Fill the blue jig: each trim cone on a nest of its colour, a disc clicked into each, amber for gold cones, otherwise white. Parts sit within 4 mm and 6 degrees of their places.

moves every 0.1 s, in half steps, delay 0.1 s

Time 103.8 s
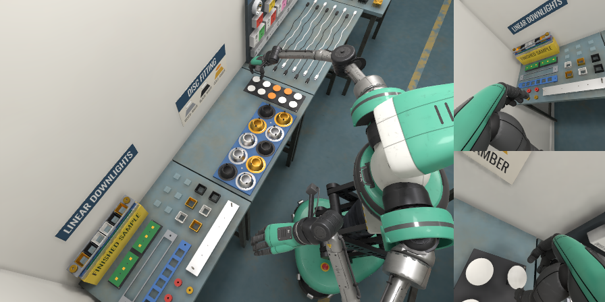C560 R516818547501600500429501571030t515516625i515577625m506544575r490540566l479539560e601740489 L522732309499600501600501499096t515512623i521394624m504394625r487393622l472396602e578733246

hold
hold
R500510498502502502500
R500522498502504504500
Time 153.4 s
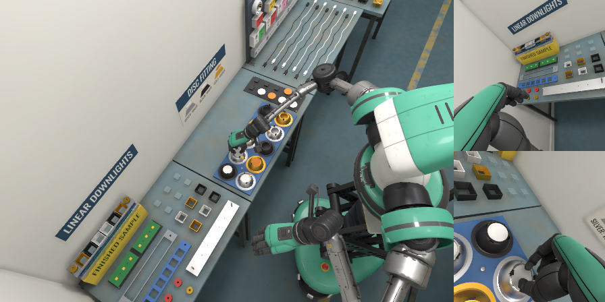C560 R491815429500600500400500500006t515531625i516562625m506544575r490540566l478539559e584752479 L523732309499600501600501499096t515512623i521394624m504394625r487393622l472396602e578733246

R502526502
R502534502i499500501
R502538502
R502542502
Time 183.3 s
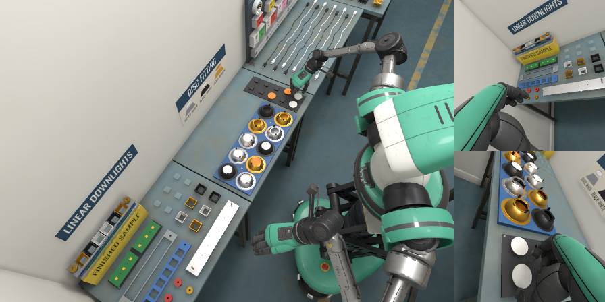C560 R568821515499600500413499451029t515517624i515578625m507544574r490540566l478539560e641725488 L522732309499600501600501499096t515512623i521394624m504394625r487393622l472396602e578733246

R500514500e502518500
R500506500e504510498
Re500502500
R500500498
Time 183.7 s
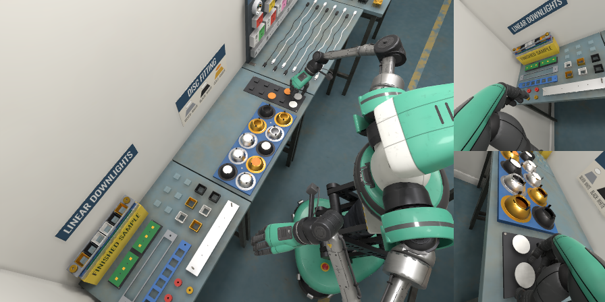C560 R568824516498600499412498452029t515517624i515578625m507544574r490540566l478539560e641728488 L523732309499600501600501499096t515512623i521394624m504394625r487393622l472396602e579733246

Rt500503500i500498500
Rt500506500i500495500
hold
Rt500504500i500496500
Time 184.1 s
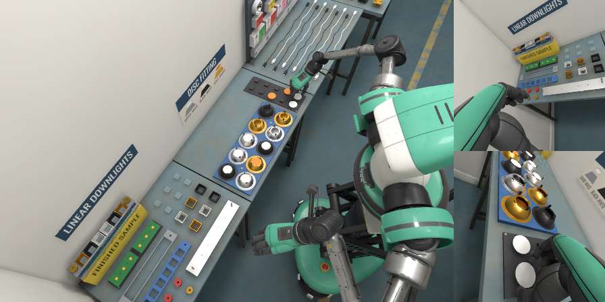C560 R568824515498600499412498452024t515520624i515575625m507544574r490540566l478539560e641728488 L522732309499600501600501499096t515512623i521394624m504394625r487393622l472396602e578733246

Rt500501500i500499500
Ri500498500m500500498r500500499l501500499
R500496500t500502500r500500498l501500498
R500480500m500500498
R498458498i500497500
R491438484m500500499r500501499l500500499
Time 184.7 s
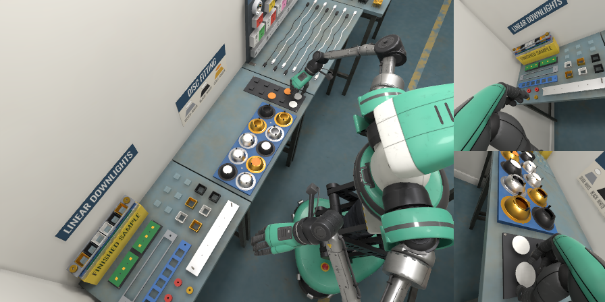C560 R568822515498600499413498452023t515521625i515574625m507544573r490540564l479539558e642727488 L522732309499600501600501499096t515512623i521394624m504394625r487393622l472396602e578733246

R479432465500498498500
R464452439
R451480416
R445498406500500500500
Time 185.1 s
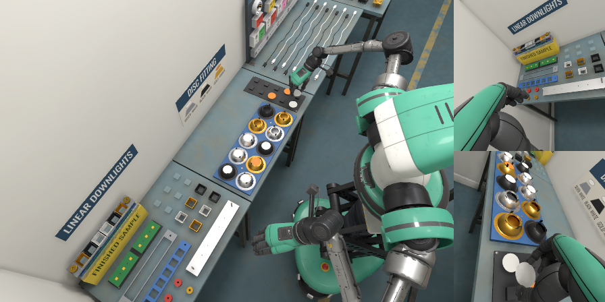C560 R564810508499600500413499451023t515521625i515573626m507544572r490541563l479539557e646722486 L523732309499600501600501499096t515512623i521394624m504394625r487393622l472396602e578733246

R445500404
R445500404500498500500
R445498404
R445500406
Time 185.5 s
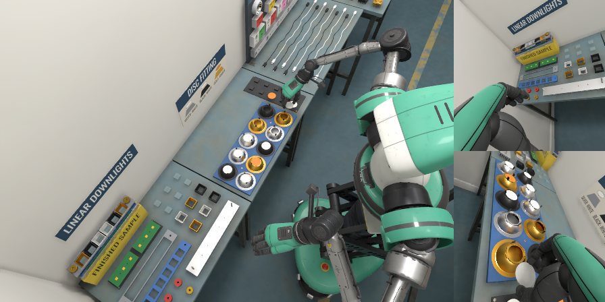C560 R552810489499600500413499450023t515521625i515573626m507544572r490541563l479539557e642719487 L522732309499600500600501499096t515512623i521394624m504394625r487393622l472396602e578733246

R445500406500500498500
R445500406
R449500410
R462512435500500500500
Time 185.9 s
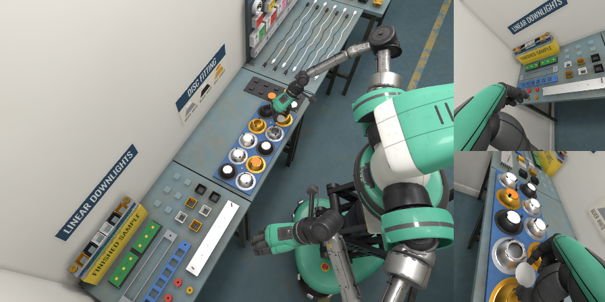C560 R541810469500600500413500450023t515521625i515573626m507544572r490541563l479539557e631718490 L523732309499600500600501499096t515512623i521394624m504394625r487393622l472396602e578733246

R477522461
R493518484
R498506496
hold
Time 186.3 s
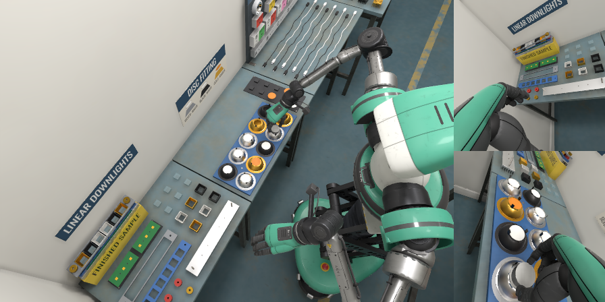C560 R535813459501600500413501450023t515521625i515573626m507544572r490541563l479539557e624721491 L522732309499600501600501499096t515512623i521394624m504394625r487393622l472396602e578733246

hold
R500504500500500502500
R498510500
R500514500498500502500
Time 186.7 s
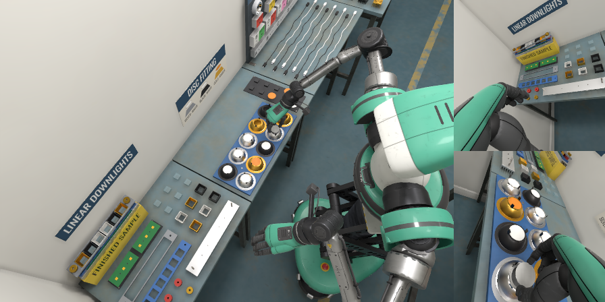C560 R535814459499600500413500450023t515521625i515573626m507544572r490541563l479539557e624721491 L522732309499600501600501499096t515512623i521394624m504394625r487393622l472396602e578733246

R500512502i501498500
R500506502500500502500t500501500i500499500
Rt500499500i500501500
Rt500498500i500501500
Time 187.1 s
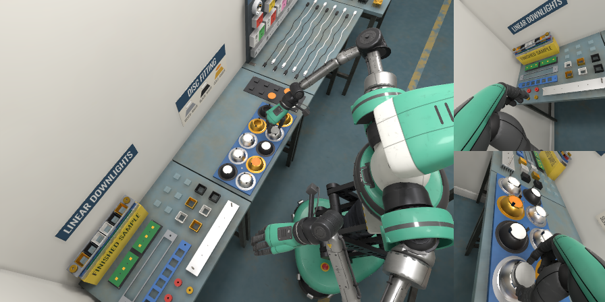C560 R535816459498600499414498450023t515521625i515574626m507544572r490541563l479539557e623722492 L522732309499600501600501499096t515512623i521394624m504394625r487393622l472396602e578733246

Rt500497500i500502500
Rt500497500i500503500
Rt500496500i500504500
Ri500502500m500500501r500500501l500500501
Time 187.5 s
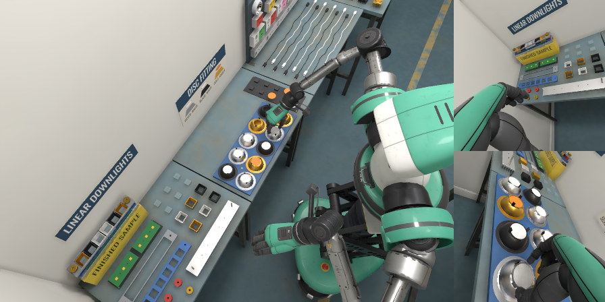C560 R535816459498600500414498450028t515518625i515577626m507544572r490541563l479539557e623722492 L522732309499600501600501499096t515512623i521394624m504394625r487393622l472396602e578733246

Rt500499500m500500502
Rr500500502l500500502
hold
Ri500499500
hold
Rm500500501r500499501
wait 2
R500494500500500498500
R500490500502500496500t500503500i500496500
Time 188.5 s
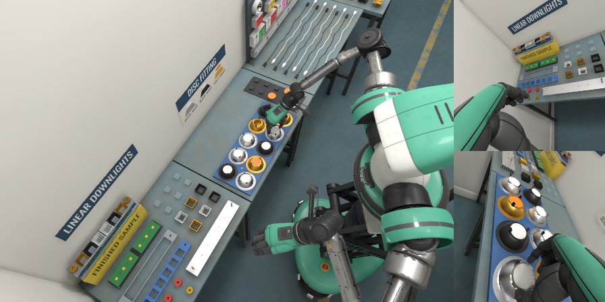C560 R535816459498600500414498450030t515516625i515577626m507544574r490540566l479539559e623722492 L522732309499600501600501499096t515512623i521394624m504394625r487393622l472396602e578733246

Rt500509500i500490500
Rt500512500i500487500
Rt500512500
Rt501505500i501493500
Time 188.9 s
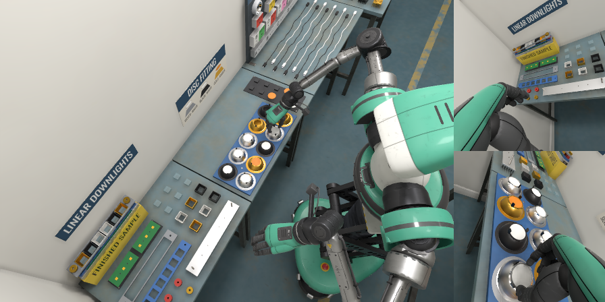C560 R535815459500600501414500450018t515523625i515569626m507544574r490540566l479539559e623722492 L522732309499600501600501499096t515512623i521394624m504394625r487393622l472396602e578733246

Rt500505500
Rt501503499i501495499m499500499r500500499
Rt500504499i500496499m500500498r500501498l500500499
Rt500502500i499500500m499500500r500501500l501500500
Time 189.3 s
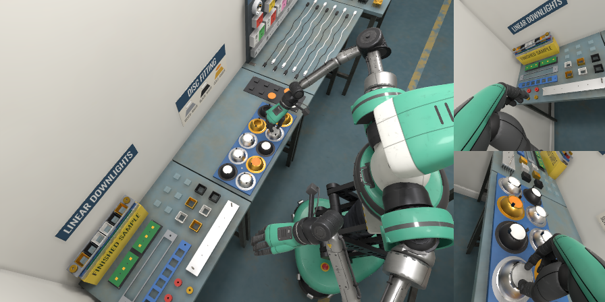C560 R535815460500600500414500450007t515531625i516561626m506544574r490540566l479539559e623722492 L522732309499600501600501499096t515512623i521394624m504394625r487393622l472396602e578733246

R500504500m500500501
R500508500i500502500r500500501l500500501
R502512500
R502518500
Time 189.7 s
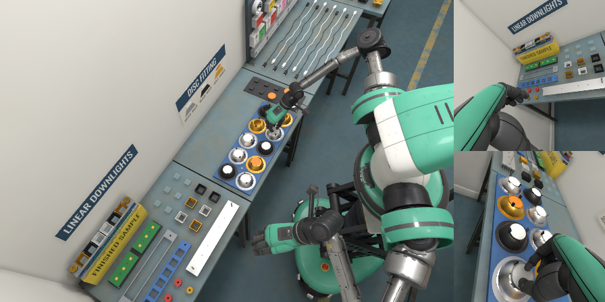C560 R535815459500600500413500450005t515532625i516560625m506544574r490541566l479539559e623722492 L523732309499600501600501499096t515512623i521394624m504394625r487393622l472396602e578733246

R502524500
R504528500
R504532502
R504532502t500501499i500503501
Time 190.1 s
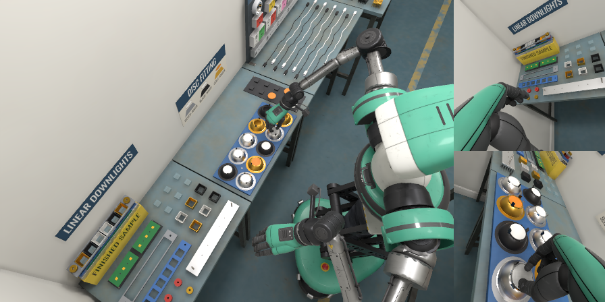C560 R534816459499600501413499450005t515531625i516560625m506544574r490541566l478539560e622722492 L523732309499600501600501499096t515512623i521394624m504394625r487393622l472396602e579733246

R504532502i499502501
hold
Rt500503499i500501500m500500499r500500499l500500499
R506532502t500504500i500501500m500500498r500500498l501500498
R506528502m500500497r500500497
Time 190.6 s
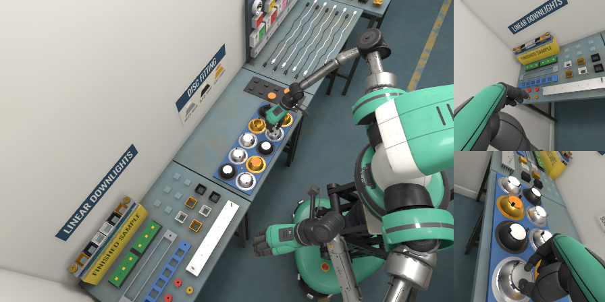C560 R534816459499600501413499450006t515531624i516559625m506544574r490541566l478539560e622722492 L523732309499600501600501499096t515512623i521394624m504394625r487393622l472396602e579733246

R504508502m500500497l500500498
R502484502
R500460504500504500500t500497500i500503500m500499500
R500446514500512502500t500488501i499511501m500500502r500500502l500500501
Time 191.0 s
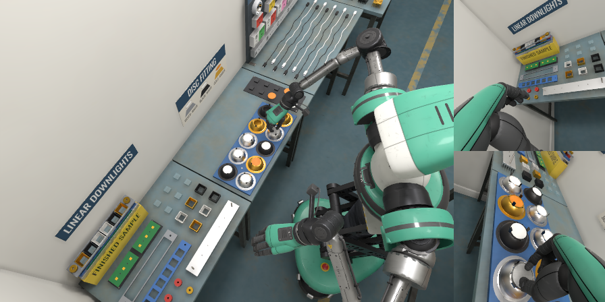C560 R535815460500600501413501450003t515534624i516561625m506544571r490540563l479539557e623722492 L522732309499600501600501499096t515512623i521394624m504394625r487393622l472396602e578733246

R503460546500520500500t500483501i499516501l500500502e532486495
R501480586500524500500t500486500m500500502
R499496612500526500500r500500501
R498504618500528500500m500500501l501500501
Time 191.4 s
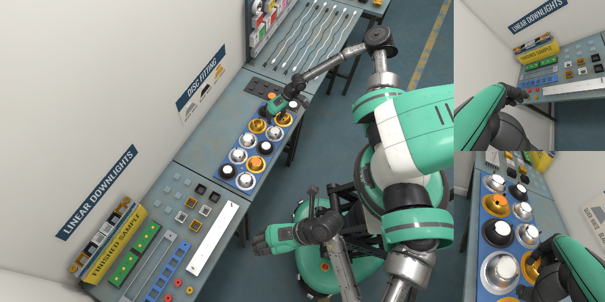C560 R535807469500600501408500461025t515520625i515575626m506544573r490540565l478539559e629718491 L523732309499600501600501499096t515512623i521394624m504394625r487393622l472396602e578733246

R498506618500528500500
R500506616500528500500
R500508616500528500500
R500510614502528500500
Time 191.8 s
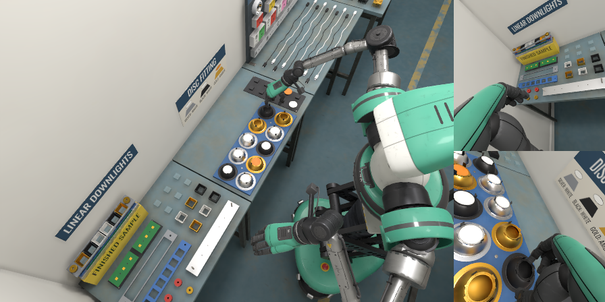C560 R535808493500600500402500480029t515517624i515577626m506544574r491540566l479539560e630719490 L522732309499600501600501499096t515512623i521394624m504394625r487393622l472396602e578733246

R501524606502524500500
R499538590502520500500
R500550554502512500500
R501550520
